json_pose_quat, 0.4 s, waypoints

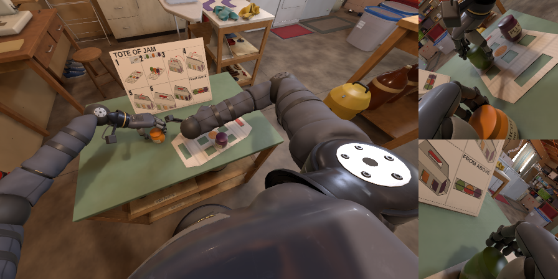R 512 -218 47, 23 -24 -94, 65 -68 34, 79, tips 15 0 124, 21 93 126, 3 93 126, -12 94 121, -28 95 107. L 542 12 42, -1 -17 -98, 7 98 -17, 51, tips 15 -14 124, 21 -81 125, 4 -80 126, -13 -73 122, -27 -75 109. Base. Head -28 57. Camera 112 -32 561, 48 -25 -84, -46 -89 0
{"right": {"position": [0.512, -0.218, 0.047], "rotation": [0.159, 0.915, 0.365, 0.063], "gripper": 0.079, "thumb": [0.015, 0.000, 0.124], "index": [0.021, 0.093, 0.126], "middle": [0.003, 0.093, 0.126], "ring": [-0.012, 0.094, 0.121], "little": [-0.028, 0.095, 0.107]}, "left": {"position": [0.542, 0.012, 0.042], "rotation": [0.003, -0.036, -0.995, 0.088], "gripper": 0.051, "thumb": [0.015, -0.014, 0.124], "index": [0.021, -0.081, 0.125], "middle": [0.004, -0.080, 0.126], "ring": [-0.013, -0.073, 0.122], "little": [-0.027, -0.075, 0.109]}, "base": [0.000, 0.000, 0.000], "head": [-0.480, 0.996]}

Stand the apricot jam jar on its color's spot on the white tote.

{"right": {"position": [0.512, -0.218, 0.071], "gripper": 0.078, "thumb": [0.015, 0.000, 0.125], "middle": [0.004, 0.093, 0.126], "little": [-0.027, 0.095, 0.108]}, "left": {"position": [0.542, 0.012, 0.044], "rotation": [0.004, -0.036, -0.995, 0.088], "gripper": 0.037, "thumb": [0.017, -0.035, 0.121], "index": [0.021, -0.068, 0.124], "middle": [0.005, -0.071, 0.124]}}
